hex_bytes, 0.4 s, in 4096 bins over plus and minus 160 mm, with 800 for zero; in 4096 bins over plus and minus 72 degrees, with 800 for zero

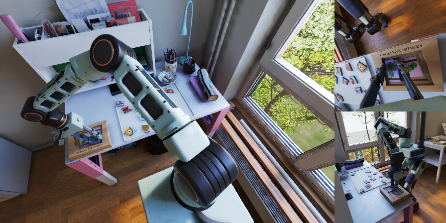R -362 671 308, 30 95 6, -89 30 -34, 34. Base. Head -22 55. Camera 728, 0 82 57, 100 0 0

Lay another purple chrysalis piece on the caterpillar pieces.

7FF80D80F8067E8809A4F800800800800800
